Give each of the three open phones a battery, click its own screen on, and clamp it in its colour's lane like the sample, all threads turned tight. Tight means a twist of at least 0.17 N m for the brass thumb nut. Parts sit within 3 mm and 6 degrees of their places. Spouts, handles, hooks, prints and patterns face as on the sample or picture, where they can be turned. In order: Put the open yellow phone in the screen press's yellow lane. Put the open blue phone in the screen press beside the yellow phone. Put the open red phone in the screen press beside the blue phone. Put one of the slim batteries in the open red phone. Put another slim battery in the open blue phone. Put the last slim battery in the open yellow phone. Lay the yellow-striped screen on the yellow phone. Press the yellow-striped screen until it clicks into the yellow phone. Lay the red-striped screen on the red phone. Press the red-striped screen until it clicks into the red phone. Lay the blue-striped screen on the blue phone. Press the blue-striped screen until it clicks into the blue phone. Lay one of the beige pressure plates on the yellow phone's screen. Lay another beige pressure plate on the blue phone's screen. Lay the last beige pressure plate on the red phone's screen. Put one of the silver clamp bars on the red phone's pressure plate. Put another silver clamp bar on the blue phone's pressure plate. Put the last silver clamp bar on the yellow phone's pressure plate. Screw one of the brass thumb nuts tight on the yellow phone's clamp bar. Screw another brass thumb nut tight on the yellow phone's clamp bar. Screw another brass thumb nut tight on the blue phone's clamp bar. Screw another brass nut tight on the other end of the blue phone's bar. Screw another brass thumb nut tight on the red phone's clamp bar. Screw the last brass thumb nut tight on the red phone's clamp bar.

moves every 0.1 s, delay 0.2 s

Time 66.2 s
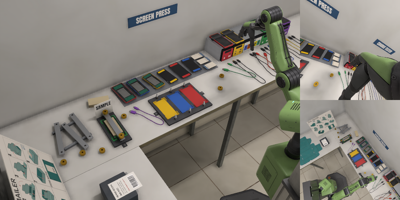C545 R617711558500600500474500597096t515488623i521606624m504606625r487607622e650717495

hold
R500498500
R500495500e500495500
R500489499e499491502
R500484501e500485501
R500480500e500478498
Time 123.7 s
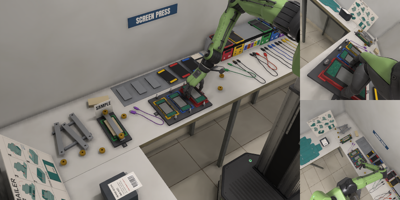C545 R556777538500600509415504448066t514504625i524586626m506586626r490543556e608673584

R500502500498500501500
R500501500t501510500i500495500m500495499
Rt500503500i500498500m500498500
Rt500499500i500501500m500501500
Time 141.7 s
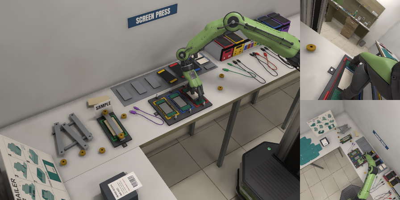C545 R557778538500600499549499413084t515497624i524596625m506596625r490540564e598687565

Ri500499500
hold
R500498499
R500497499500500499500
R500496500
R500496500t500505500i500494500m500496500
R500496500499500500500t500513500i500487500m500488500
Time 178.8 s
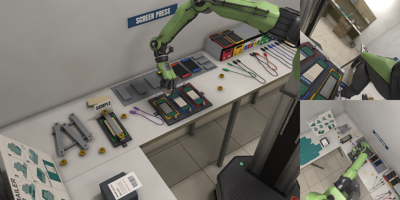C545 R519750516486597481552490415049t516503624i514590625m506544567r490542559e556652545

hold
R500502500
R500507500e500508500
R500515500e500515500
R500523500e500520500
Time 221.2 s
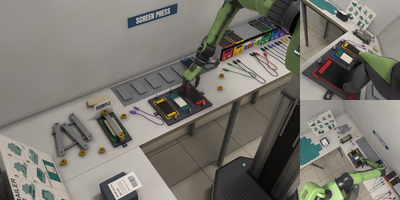C545 R554773543507600503415508448042t515519625i524575626m506575625r490540566e603662579

hold
R500500500
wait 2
R496500510499499500500t500492500i500507500m500508500
R492499522498498499500t500484500i500515500m500516500
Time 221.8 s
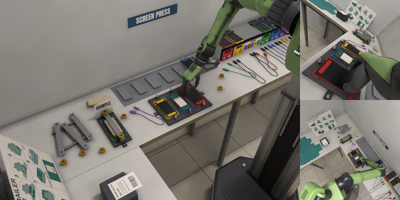C545 R553773543507600503415508448042t515519625i524575626m506575625r490540566e603662579

R488497534496497498500
R486494543496497499500
R489491549496497499500
R495489550496498499500
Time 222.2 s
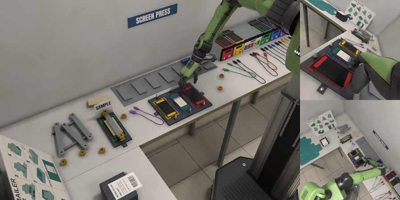C545 R550772552509600499416507445067t515506625i524588626m506588625r490540566e600660579

R502488550496500500500
R507488549497501501500
R511489548498502502500
R514489547499503502500
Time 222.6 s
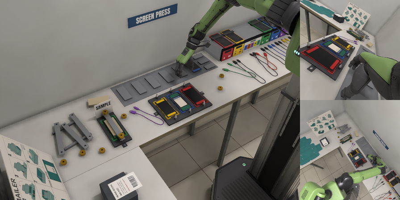C545 R548768574510599493418504443073t515503625i524590626m506591625r490540566e599660578

R518490547501504503500
R519491545502504503500
R517493535502504503500
R512495524502503502500
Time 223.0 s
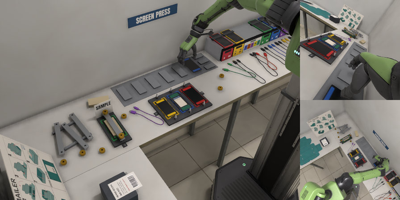C545 R554763595506599491416500446073t515503625i524590626m506591625r490540566e603664578

R506497512501502501500
R502499504
hold
hold
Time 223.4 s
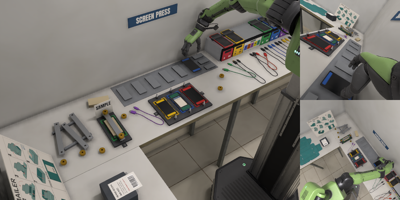C545 R560760606502600493413499450073t515503625i524590626m506591625r490540566e606667578

R500503500
R500509500e500509500
R500517500e500516500
R499523500e501521500
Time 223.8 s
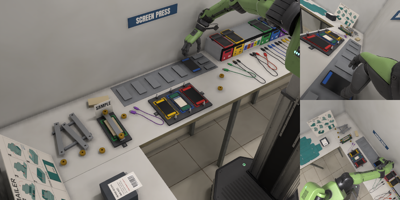C545 R560762606502600493413499450073t515503625i524590626m506591625r490540566e606668578

R500526500e501524500
R500525501500500500500e501523500
R500522501e500522500
R499515500e499517500
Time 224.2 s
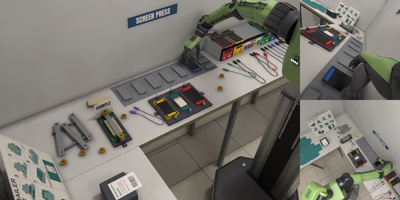C545 R560772606502600494413499451073t515503625i524590626m506591625r490540566e606677578

R499506500
hold
hold
hold
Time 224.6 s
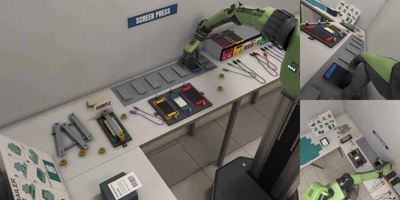C545 R559777607502600494413499450073t515503625i524590626m506591625r490540566e606684578

hold
hold
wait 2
R501504499501500501500
R501508498502500501500
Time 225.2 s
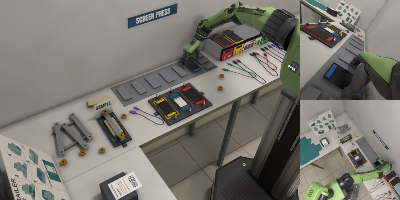C545 R560777607502600494413499450073t515503625i524590626m506591625r490540566e606683578

R501509498503500501500
R500508499503500501500
R500506500502500501500
R500505499501500501500
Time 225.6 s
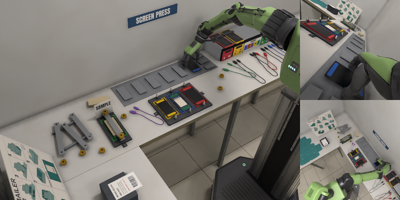C545 R560780606501600497413499451073t515503625i524590626m506591625r490540566e607684578

hold
hold
R500500501500500500500t500502500i500498500m500496500
Rt500503500i500497500m500495500
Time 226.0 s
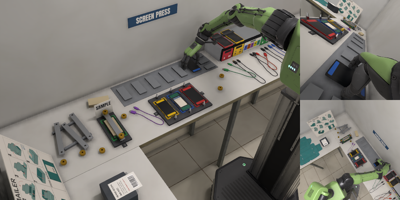C545 R560782606500600499413499451073t515503625i524590626m506591625r490540566e608685577

R500500500m500495500
Rt500503500i500497500m500496500
Rt500503500i500497500
hold
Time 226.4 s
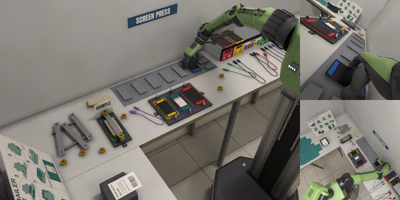C545 R560782606500600499413499451066t515505625i524587626m506586625r490540566e608686577

Rt500503500i500497500
Rt500503500
hold
Rt500501500i500500499m500498500r500500499
Rr500500498
R500501500t500502500i500499500r500500497
Rm500498500
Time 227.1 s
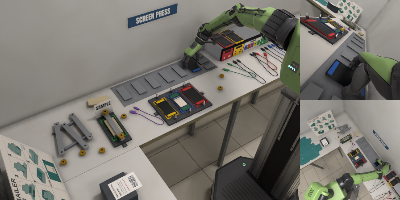C545 R560782606500600499413499451062t515507625i524584625m506584625r490540566e608686577

R500501500501500501500
Rt500503500
R501501499500500500500
hold
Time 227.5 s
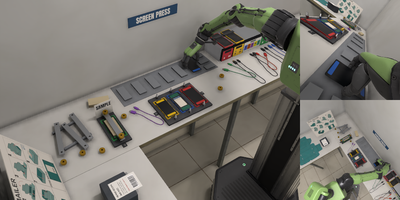C545 R560782606499600500413499451061t515507625i524584626m506583625r490540563e608686577

hold
R500496500e500497500
R500488500e500488500
R500480500e500481500
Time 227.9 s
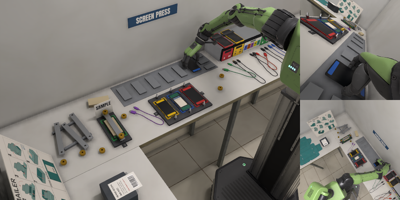C545 R560782606499600499413499451061t515507625i524584626m506583625r490540563e608685577

R501475499e499477500
R501475498e500477500
R501480499e501479500
R500488499e501487500
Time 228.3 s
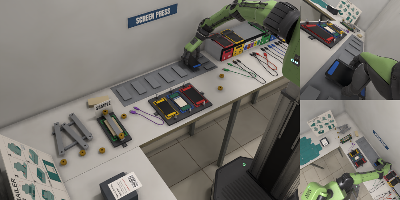C545 R560773606499600499413499450061t515507625i524584626m506583625r490540563e608678577

hold
hold
hold
hold
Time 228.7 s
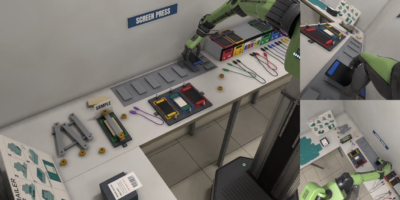C545 R560769606499600499413499451061t515507625i524584626m506583625r490540563e608672577

hold
B504500500
B515500500
B530500500
B541500500
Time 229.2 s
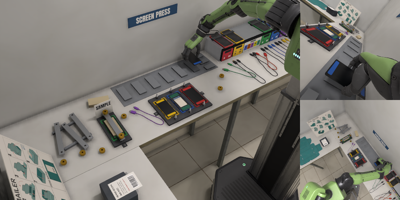C545 R560769606499600499413499451061t515507625i524584626m506583625r490540563e608672577

B542500500
B533500500
B517500500
hold
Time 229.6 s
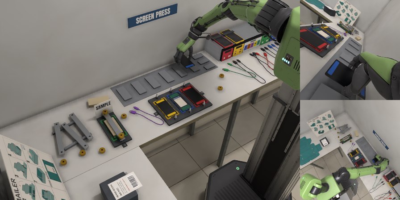C545 R548769599499600499413499451061t515508625i524584626m506583625r490540563e594672569

hold
hold
hold
hold
